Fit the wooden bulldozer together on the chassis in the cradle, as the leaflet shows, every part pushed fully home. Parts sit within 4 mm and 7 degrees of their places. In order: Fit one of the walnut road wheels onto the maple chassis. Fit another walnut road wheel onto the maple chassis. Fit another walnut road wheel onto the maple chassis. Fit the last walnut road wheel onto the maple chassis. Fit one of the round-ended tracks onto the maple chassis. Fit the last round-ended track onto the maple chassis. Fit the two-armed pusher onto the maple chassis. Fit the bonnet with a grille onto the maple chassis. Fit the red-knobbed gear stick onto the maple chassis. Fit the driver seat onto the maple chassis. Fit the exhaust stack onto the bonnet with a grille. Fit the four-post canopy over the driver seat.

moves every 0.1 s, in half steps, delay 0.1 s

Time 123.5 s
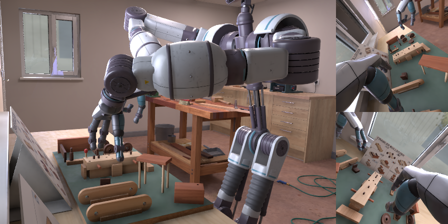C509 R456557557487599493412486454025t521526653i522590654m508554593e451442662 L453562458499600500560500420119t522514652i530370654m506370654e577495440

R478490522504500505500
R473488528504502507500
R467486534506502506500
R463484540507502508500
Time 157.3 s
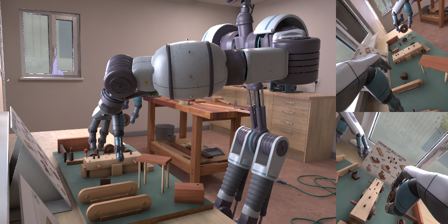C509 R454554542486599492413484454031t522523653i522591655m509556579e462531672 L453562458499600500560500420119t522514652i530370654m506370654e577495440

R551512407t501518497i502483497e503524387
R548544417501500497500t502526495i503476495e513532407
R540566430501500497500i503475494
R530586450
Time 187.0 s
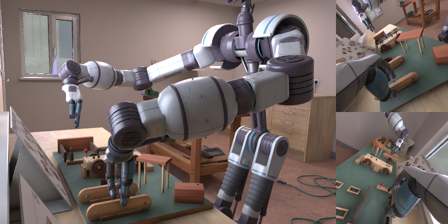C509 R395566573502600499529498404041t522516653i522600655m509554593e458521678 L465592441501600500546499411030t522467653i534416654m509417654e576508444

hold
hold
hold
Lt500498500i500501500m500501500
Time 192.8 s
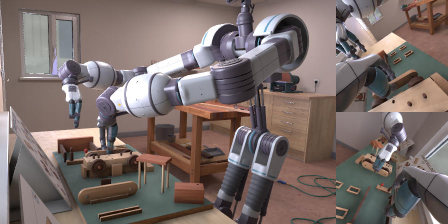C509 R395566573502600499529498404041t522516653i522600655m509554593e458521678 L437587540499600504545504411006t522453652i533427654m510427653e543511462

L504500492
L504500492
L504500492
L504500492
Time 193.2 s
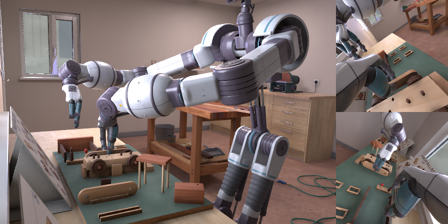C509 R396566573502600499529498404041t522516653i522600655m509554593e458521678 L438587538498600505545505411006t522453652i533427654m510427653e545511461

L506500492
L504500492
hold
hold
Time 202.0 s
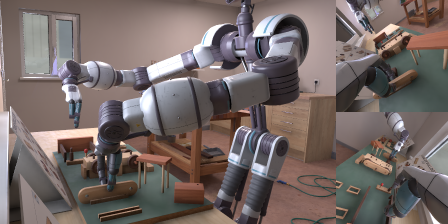C509 R395566573502600499529498404041t522516653i522600655m509554593e458521678 L452590465499600499546499411006t522453652i533427654m509427654e568506446

L502420506500496500500t503475490i498513495e514464485
L501414508500478500500t503476490i498512495e532456477
L500418513502456499500t503478491m499511495e547452472
L503436516502442499500t502479492i498511496e554454472
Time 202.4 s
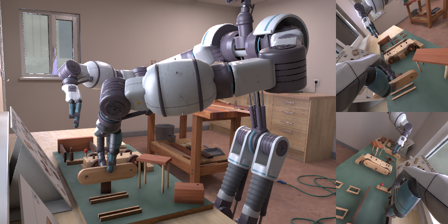C509 R395565573502600499529498404041t522516653i522600655m509554593e458521678 L452575466499600498552499415006t522453652i534427654m509427654e572499443

L502442518500438500500e551452477
L501450521501440502500t502478491e542452482
L501460523501444502500
L502468525501446502500
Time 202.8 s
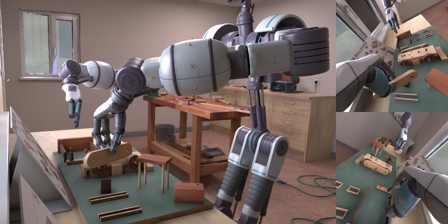C509 R396565573502600499529498404041t522516653i522600655m509554593e458521678 L453561471500600499587499450006t522453652i534427654m509427654e583487437

L502468525501446502500
L503470527500446500500e508486497
L501474529500444500500
L500476532500442500500
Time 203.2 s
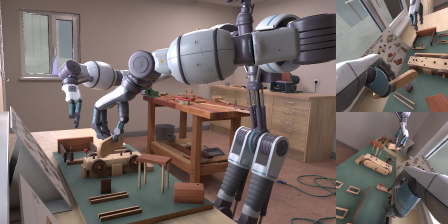C509 R396566573502600499529498404041t522516653i522600655m509554593e458521678 L453555476500600499599500488006t522453652i534427654m509427654e585483436

L501478535498438501500
L502482537497436499500
L501486540497436499500e446500516
L501490542497436499500e435500521
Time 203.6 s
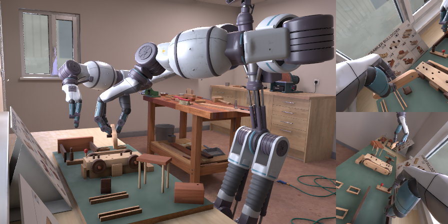C509 R396566573502600499529498404041t522516653i522600655m509554593e458521678 L453551483500600500596500528006t522453652i534427654m509427654e581483437

L502494544497436499500e427504527
L502500544497436499500e418508532
L502508544499436496500e413512537
L501514542499436496500e411518544
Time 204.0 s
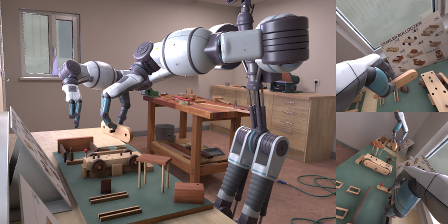C509 R396566573502600499529498404041t522516653i522600655m509554593e458521678 L454549492499600500572501569006t522453652i534427654m509427654e567484442

L501520540497436497500e413526550
L502530537497436497500e417526553
L503538533499436496500e418502552
L501542527499434496500e418474552
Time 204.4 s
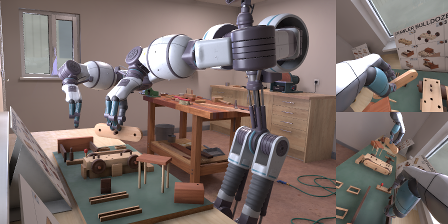C509 R396566573502600499529498404041t522516653i522600655m509554593e458521678 L454554501499600500526501596006t522453652i534427654m509427654e547488454

L501546523499434496500e421464554
L501552521499436496500e428468556
L501558516499436496500e434474556
L503566514501440496500e441478556
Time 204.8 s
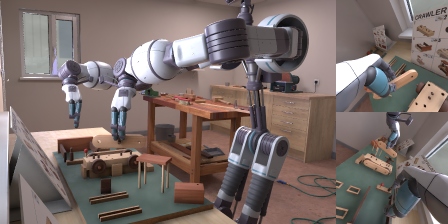C509 R395566573502600499529498404041t522516653i522600655m509554593e458521678 L454563505499600499484501599006t522453652i534427654m509427654e535483462

L501582510501460496500e454502547
L501588508499482498500e473530532
L504576505t503479492i498512496m499512495e487540517
L501550502500498500500e494530508
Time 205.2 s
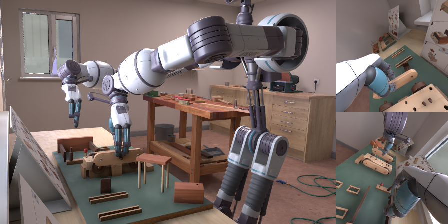C509 R395566573502600499529498404041t522516653i522600655m509554593e458521678 L454580507501600499455501589006t522453652i534427654m509427654e526484472

L500522500e497512505
hold
Lt502480493m498511495
Lt502481493i498511496
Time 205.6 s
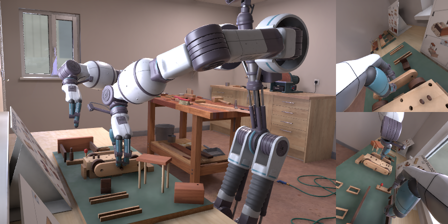C509 R395565573502600499529498404041t522516653i522600655m509554593e458521678 L454587507501600499454501589006t522453652i534427654m510427654e525488473

Lm499510495
Lt502482493i498510496
hold
L500500500
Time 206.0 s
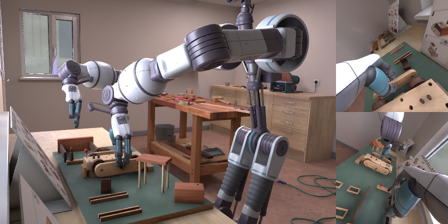C509 R395566573502600499529498404041t522516653i522600655m509554593e458521678 L454587507501600499455501589006t522454652i533427654m509427653e525488473

Lt502480492i498511496
L499500503500502500500t502477491i498512496m499511495
L497498503498504501500t503476491
L495498504t503475490i498514495m498513494
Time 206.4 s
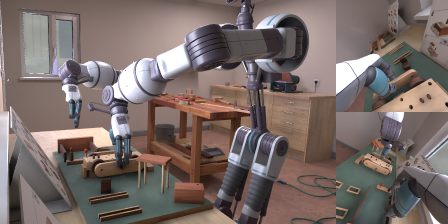C509 R395566573502600499529498404041t522516653i522600655m509554593e458521678 L454587508500600499456501590006t522454652i533427654m509427653e524488474

L496498506498502501500
L496498506497502499500t502476491i498513495m499512495
L496498506
L496500506t502477491m500511495
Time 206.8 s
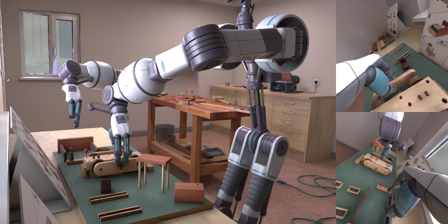C509 R396566573502600499529498404041t522516653i522600655m509554593e458521678 L453586509501600497457503590006t522454652i533427654m509428654e523488475

L498500507t502479492
L498500507t502480493i499512496m499510495
L496500508t502481493i499511496
L495500510
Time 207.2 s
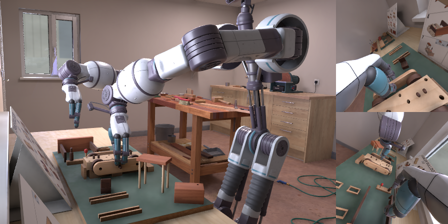C509 R396566573502600499529498404041t522516653i522600655m509554593e458521678 L452586510501600497457503590006t522454652i533427654m509427654e523488476

L495500510t502482494i498510497m499509496
hold
Lt501483494
Li499509496
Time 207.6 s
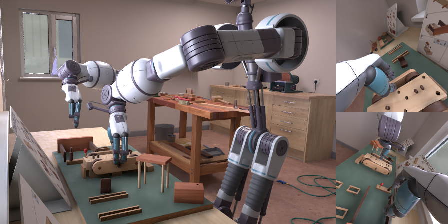C509 R395566573502600499529498404041t522516653i522600655m509554593e458521678 L452586512501600497457503590006t522454653i533427654m509428654e522488477

Lt501484494m499508496
Lt501489497i499506498m500505498
Lt500497499i499502500m500502499
L499498498t500501500i500500501m500499500
Li500499500
L500498500m500499500
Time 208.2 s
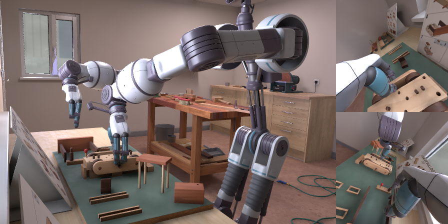C509 R396566573502600499529498404041t522516653i522600655m509554593e458521678 L452586511501600497457503590009t522456653i533426655m509427654e522488477

L502486499503500501500t500501500i500499500m500499500
L504478499506500504500t500503500i500496500m500497500
L509484495513500508500t500509500i500492500m500493500
L515498493520500510500t500511500i500490500m500490500e540496455
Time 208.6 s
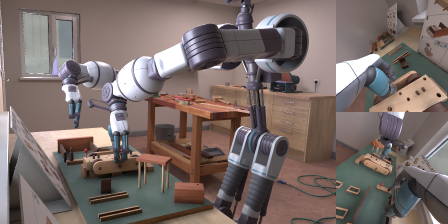C509 R395566573502600499529498404041t522516653i522600655m509554593e458521678 L452583511499600500457499590014t521458653i533424655m509424654e525487473

L516504492525498511500t500513500i500489500m500488500e549500450
L514504491525498513500t500512500i500489500m500488500e553506451
L510506492525498513500t500510500i500492500m500491500e552510453
L507512496525500513500i500495500e549514458
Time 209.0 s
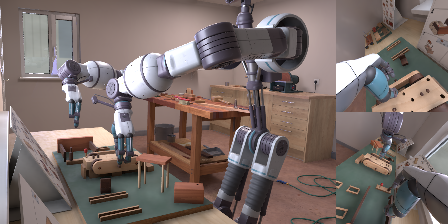C509 R395565573502600499529498404041t522516653i522600655m509554593e458521678 L455584511491598515457482589039t521471653i533412655m509412654e533487465

L505514496523500511500
L503510495521498512500
L503510495518498509500
L501508497515500506500
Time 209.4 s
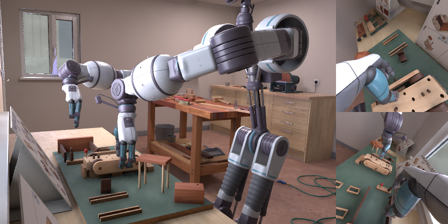C509 R395565573502600499529498404041t522516653i522600655m509554593e458521678 L455586510482593531459464584050t521477653i533407655m509407654e542490457

L499502498
hold
hold
hold
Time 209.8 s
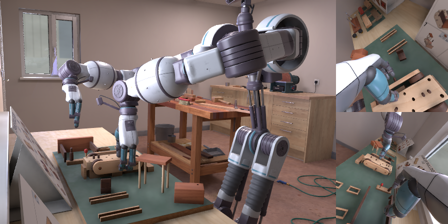C509 R395566573502600499529498404041t522516653i522600655m509554593e458521678 L455587510480591537460458581050t521477653i533407655m509407654e546492455

L500500500
L497500505
L497500509
L495500510
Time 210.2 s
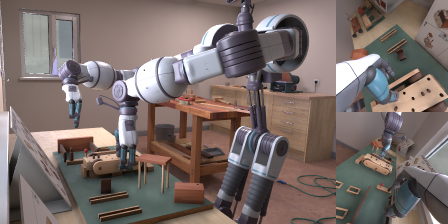C509 R396566573502600499529498404041t522516653i522600655m509554593e458521678 L455587511480591537460458581050t521477653i533407655m509407654e546492455

L495498510
L495498510
L495500510
hold
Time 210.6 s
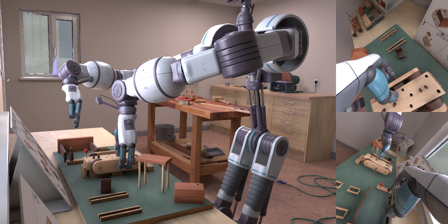C509 R395566573502600499529498404041t522516653i522600655m509554593e458521678 L454587513480591537460458581050t521477653i533406655m509407654e544492456

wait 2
Rt500497501i500504500m500500502 Li500502500
Rt500482500i501521496m499507518
Rt500461494i504542487m497538542 Li500503500
Rt500449481i507550479m497578542
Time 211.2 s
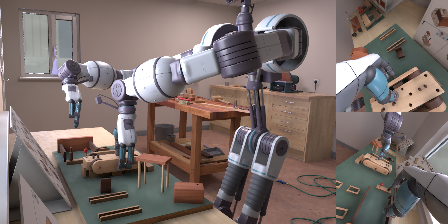C509 R396566573502600499529498404058t521506654i522612653m509557603e458521678 L454587513480591537460458581051t521477653i534405655m509407654e544492457

Rt499458478i507536482m498590521
Rt498476482i505521487m500565501
Rt500491491m501530494 L499500503i500504499
Rt501497496i501504497m500516494
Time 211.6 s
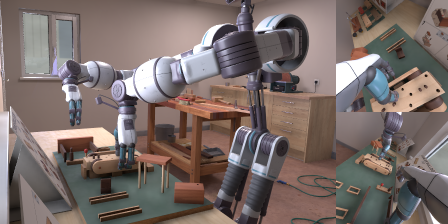C509 R396566573502600499529498404119t521459634i529656634m505645637e458521678 L454587513480591537460458581051t521477653i534406655m509407654e544492457

hold
Ri500499501m500505499 Li500504500
R497506505500510500500t500504503i500495505m500497505 L500484500
R496516514501526502500t500506504m500495505 L503460495e509474491
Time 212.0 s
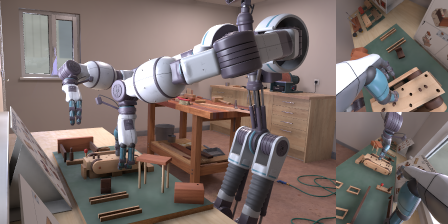C509 R395566573502600499529498404119t521456630i530659631m506660632e459521679 L454587513480591537460458581051t521477653i534406655m509407654e544492457

R497522522499542504500i500494505m500494505 L503442484498510501500i500504500e514460485
R497526524500556506500t500504505i500495505m500495505 L505436471496528499500i500499500e519454481
R499530522501562508500t500503505m500496503 L504446463495546497500i500498500e522458482
R499528517501562508500t500503505 L499456458493556498500i500497500e522462484
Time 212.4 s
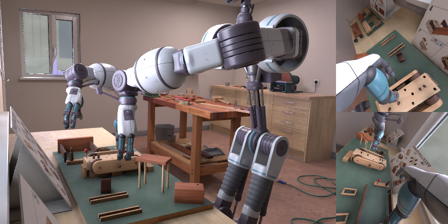C509 R394571577499600500495500400119t521462636i530652638m506653639e464523691 L455575509485592537471460587049t521477653i534409655m509407654e548483453

R499524515501562508500t500503501i500497502m500498501 L497468459491560499500e520466485
R499530515503564508500t500506503i500494503m500497502 L498478463489560499500e522472484
R496528514503564508500t500500501i500499500m500501500 L495478466490562501500e524476484
R496524514505564509500t500498500i500502498m500501499 L495476466491562503500e530474484
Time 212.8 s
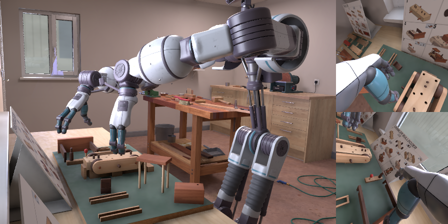C509 R394576580495600503455501411119t522465639i530649641m506650641e467523698 L455569502501594534507466594050t521477653i534407655m509407654e551478451

R497528516506562506500 L499484466492560503500e534480482
R496528514506562506500t500499499i500502499 L499484466493560504500e537484479
R498530513506552506500 L499486466492560507500e541488478
R497528511506538504500 L500490468492562507500e544490479
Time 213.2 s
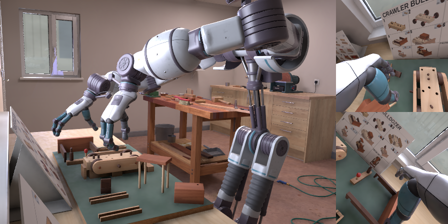C509 R393582584494599510417501445119t522464639i530651639m506651640e470530696 L455564493514596523554473580050t521477653i534407655m509407654e560473446

R496514508503522503500 L498484469494562508500e546488479
L501486470496560508500e548494480
R503506501 L503492470496560508500e548500480
L500486468497560509500e549496482
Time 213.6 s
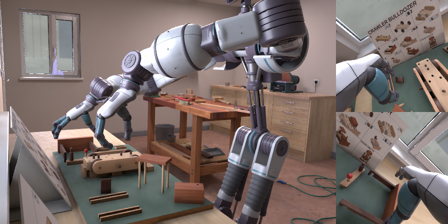C509 R393586586495599512410500457119t522465639i530651639m506651640e470532694 L455562486517598510585480548050t521477653i534407655m509407654e569471442

L502492468499560509500e547502482
L501492466501562510500e545504483
L501490464501560510500e542506486
L501490464501558510500e536510488
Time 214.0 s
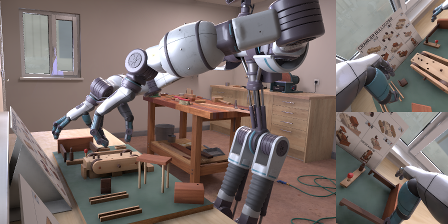C509 R392585586494599512410500456119t522465639i530651639m506651640e470532694 L455559479514599501599486510050t521477653i534407655m509407654e576471439

L501490466503556509500e528514491
L503494463505554509500
L500494462504554507500e518548496
L499496458504556507500e511576501
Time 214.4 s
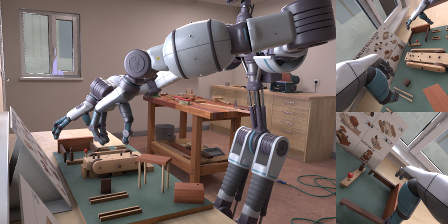C509 R393586586494599512410500456119t522465639i530651639m506651640e470532694 L455557472507600497594493468050t521477653i534407655m509407654e582474437

L502504455506558506500e499576504
L503514451506558506500
L499518454506554506500
L499528466505534503500
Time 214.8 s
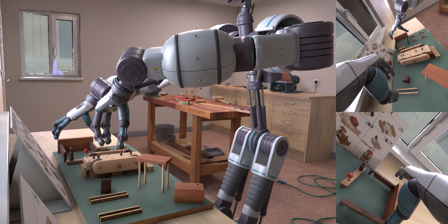C509 R393586585494599512410500456119t522465639i530651639m506651640e470532694 L455558460499600499569500428050t521477653i534407655m509407654e581490438

L499534484502514499500
L500522494
hold
hold
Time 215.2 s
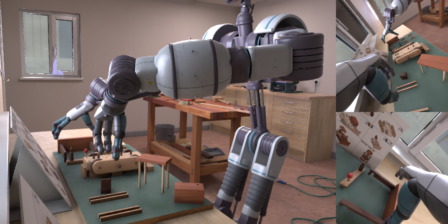C509 R392586585494599512410500456119t522465639i530651639m506651640e470532694 L455563457498600500561501420050t521477653i534407655m509407654e578493439

hold
hold
hold
R498518501
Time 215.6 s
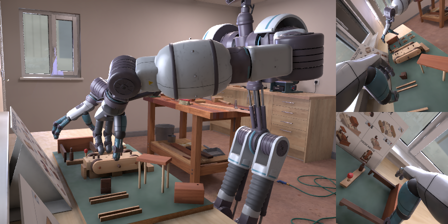C509 R392585586494599512410500456119t522465639i530651639m506651640e470532694 L455563457498600500561501421050t521477653i534407655m509407654e578493439

R497536503
R499542503 L500502500
R500536500
R499528498
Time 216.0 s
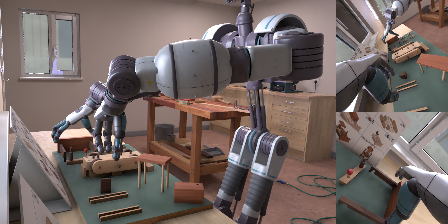C509 R392592586494599512410500456119t522465639i530651639m506651640e472535694 L455563457499600500561501421050t521477653i534407655m509407654e578493439

R500522500
R500512500
hold
hold
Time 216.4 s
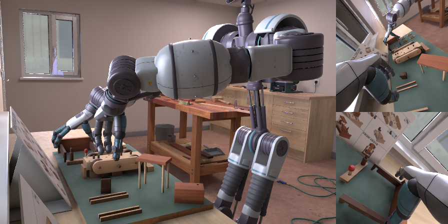C509 R392596586494599512410500456119t522465639i530651639m506651640e472536693 L455563457499600500561501421050t521477653i534407655m509407654e578493439

Rt500501501i500498502m500499502
R501502502t500505503i500494505m500495505
Rt500508505i500491507m500492507
Rt500511506i500489507m500489507
Ri500493504m500494504
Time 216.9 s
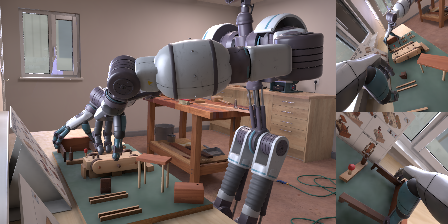C509 R392596586494599512410500456119t521470643i530644645m506646645e472536693 L455563457499600500561501421050t521477653i534407655m509407654e578493439

Rt500503502m500494503
Rt500497498i500496501m500498500
Rt500509503i500487505m500493501
Rt501525508i500478507m500490502
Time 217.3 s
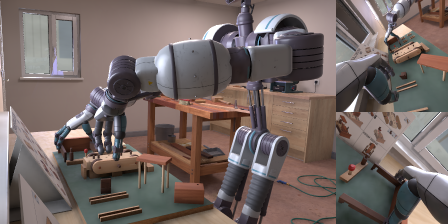C509 R392596586494599512410500456119t521472644i530640647m506640648e472536693 L455563457499600500561501421050t521477653i534407655m509407654e578493439

R502496499t501532510i500477506m500489502
R502472499t501533509i499474507m500486504
R505440496t501536508
R515412489498508501500
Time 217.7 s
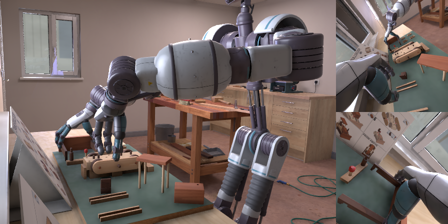C509 R392590586494599512410500456119t522474645i530636649m506636650e471534694 L455563457499600500561501421050t521477653i534407655m509407654e578493439

R533402478500518500500t500537508
R552412468501532497500t500534507i500475506m500488502e479494463
R567428454501542497500t499532507i500476506m500488502e478506440
R580450444502550499500t499530507i500477506m500489502e481524418
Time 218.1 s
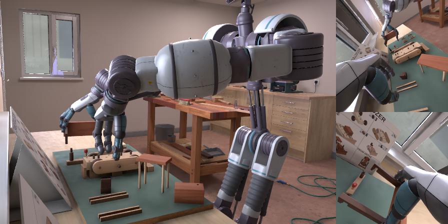C509 R403572579497599512403500477119t523475646i530637649m506637650e468533688 L455563457499600500561501421050t521477653i534407655m509407654e578493439

R585468440502554499500t498528506i499478506e485534399
R581484446504552499500t498527506i499479506m500490502e491538398
R572492451504546499500t498526506e493528403
R566500453503540497500t498524506i500480506e471476425
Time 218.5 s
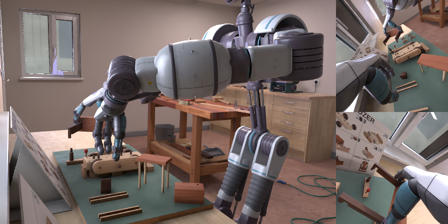C509 R418568569501599512401500510119t523476646i530638649m506637650e466539673 L455563457499600500561501421050t521477653i534407655m509407654e578493439

R551502462501532497500t498523506m500490502e442412454
R535500473502526499500i500480506e435386471
R530506482503524497500t498522506i500481506e448396469
R532504481501522497500m500491502e460410463
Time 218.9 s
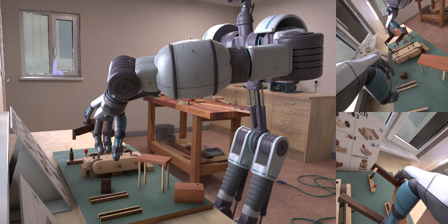C509 R429569562504599512405500532119t522476646i530638649m506638650e457526662 L455563457499600500561501421050t521477653i534407655m509407654e578493439

R531502479501522497500t498521505m500491501e467422458
R545506470501530497500e469418439
R564510458501542497500t498520505i499482505e472408408
R577508445499552498500e482412388
